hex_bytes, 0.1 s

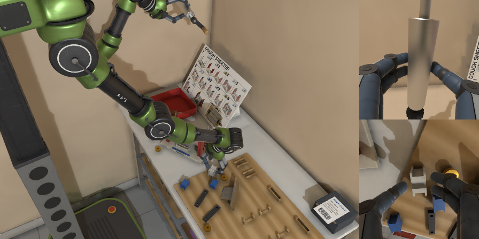R 142 1171 925, 0 100 0, 85 0 -52, 36, tips 0 -27 145, 12 26 146, -12 26 146. L 19 633 1347, 94 17 31, -16 98 -5, 29, tips 0 24 144, 12 -22 146, -12 -22 146. Base. Camera 1223, 0 69 73, 100 0 0

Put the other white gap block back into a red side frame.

800800800800800800B87800800800800800800800800800801801805800800800E37800800800800800800800800800800800800
